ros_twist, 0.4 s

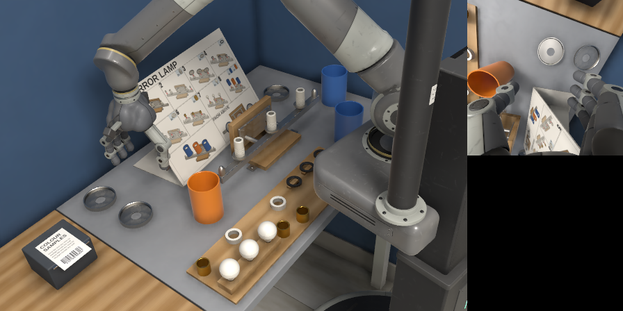R 541 362 164, 2 0 -100, 92 40 2, 101, tips 0 -63 176, 30 61 178, 0 61 178, -30 61 178. Base. Camera -427 785 948, 63 -46 -62, -64 -76 -9

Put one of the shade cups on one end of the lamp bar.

twist: {linear: {x: 0.002, y: -0.001, z: -0.001}, angular: {x: 0.00, y: 0.00, z: 0.00}}
gripper: {position: 0.101}
thumb: {thumb_x: 0.000, thumb_y: 0.000, thumb_z: 0.000}
index: {index_x: 0.000, index_y: 0.000, index_z: 0.000}
middle: {middle_x: 0.000, middle_y: 0.000, middle_z: 0.000}
ring: {ring_x: 0.000, ring_y: 0.000, ring_z: 0.000}
cmd_vel: {linear: {x: 0.058, y: 0.001}, angular: {z: 0.067}}
